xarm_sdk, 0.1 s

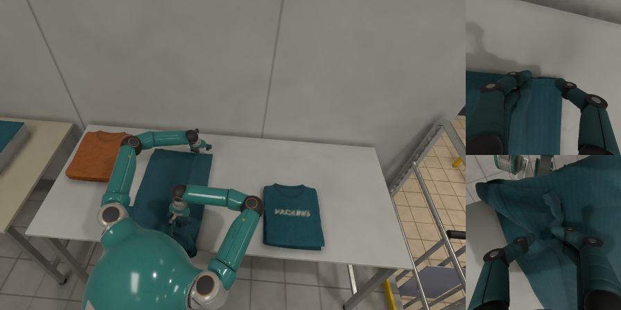R 297 107 79, -7 9 -99, -28 96 10, 25, tips 0 -21 145, 12 20 146, -12 20 146. L 734 312 61, 49 11 -87, 49 -85 17, 36, tips 0 27 145, 12 -26 147, -12 -26 147. Base. Camera -170 -452 1332, 57 35 -74, 56 -83 4
right.set_servo_cartesian([297.0, 106.6, 79.2, 174.2, -2.3, -163.5])
right.set_gripper_position(166)
right.move_thumb(0.0, -21.4, 145.2)
right.move_index(11.5, 20.5, 146.3)
right.move_middle(-11.5, 20.0, 146.3)
left.set_servo_cartesian([734.3, 312.1, 61.4, 168.9, -27.9, 35.3])
left.set_gripper_position(243)
left.move_thumb(0.0, 27.0, 145.3)
left.move_index(11.5, -26.2, 146.8)
left.move_middle(-11.5, -26.3, 146.8)
base.move(0.0, 0.0, 0.0)

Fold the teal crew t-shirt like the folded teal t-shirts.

right.set_servo_cartesian([308.1, 95.9, 81.8, 177.8, -1.0, -158.8])
right.set_gripper_position(164)
right.move_thumb(0.0, -21.9, 145.1)
right.move_index(11.5, 21.0, 146.1)
right.move_middle(-11.5, 19.9, 146.3)
left.set_servo_cartesian([734.2, 312.1, 61.4, 168.9, -27.9, 35.2])
left.set_gripper_position(239)
left.move_thumb(0.0, 26.7, 145.2)
left.move_index(11.5, -26.2, 147.0)
left.move_middle(-11.5, -26.4, 147.0)
